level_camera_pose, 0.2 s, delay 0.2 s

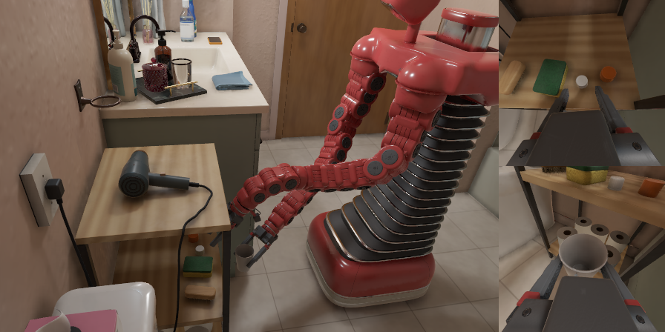R 20 1010 944, -66 50 -56, -65 0 76, 66. L -94 865 904, -62 77 -17, -26 0 96, 52. Camera 1370, 2 53 85, 100 -4 0
R505753486434550444435500576066 L477716476438577483474500596052

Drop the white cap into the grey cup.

R505753486434550444435500576061 L467727474438576483474500596052
